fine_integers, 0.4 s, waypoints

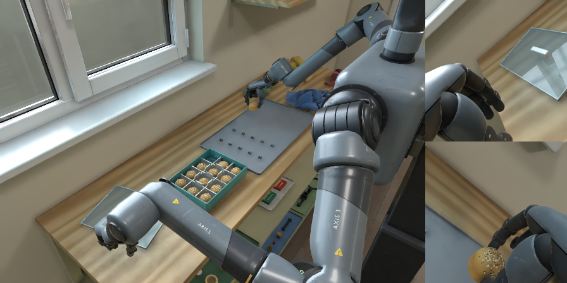R 598 -328 112, 2 -1 -100, 100 2 2, 21, tips 16 21 123, 26 72 125, 6 44 64, -13 42 57. L 399 539 168, 0 0 -100, -100 0 0, 29, tips 17 -24 123, 26 -70 125, 6 -70 124, -13 -40 67. Base. Camera -57 740 801, 52 -62 -59, -77 -64 -1
59839,-32846,11203,21892,22224,40,2079,1616,2094,12335,2581,7200,12459,560,4447,6416,-1344,4172,5720,39933,53943,16817,22210,-22211,-5,2908,1701,-2425,12327,2561,-6999,12480,560,-6968,12433,-1311,-4038,6695,0,0,0

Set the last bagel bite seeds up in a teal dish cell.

58668,-22592,11112,19810,24071,217,594,1799,3068,12193,2485,6247,12260,560,4467,6374,-1322,4111,5755,39992,53892,16893,22212,-22215,1,2931,1706,-2401,12330,2552,-6991,12411,560,-6921,12417,-1313,-4038,6715,0,-8,1
